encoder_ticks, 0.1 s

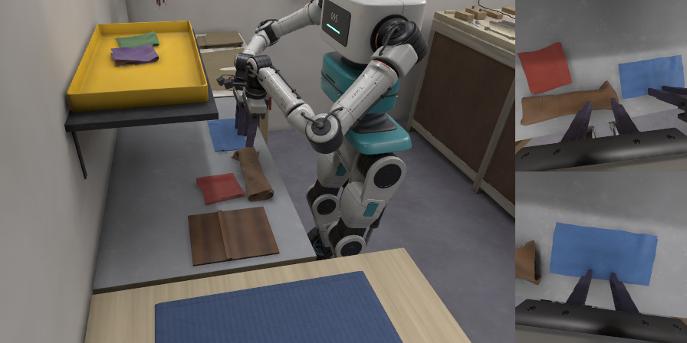R joints 51 44 -74 111 -125 86 -115, 408 -180 21, 9 0 -100, -2 -100 0, 42. L joints 49 20 -62 107 52 -100 70, 417 27 95, 10 -14 -98, -2 -99 14, 47. Torso joints 402. Base. Camera 657 1172 756, -19 -80 -56, -97 22 1
2623,2544,1201,3308,624,3023,740,42,2609,2272,1347,3261,2641,910,2841,47,402,0,0,2048

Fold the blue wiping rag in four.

2622,2549,1201,3317,614,3019,745,49,2609,2272,1347,3261,2641,910,2841,47,403,0,0,2048
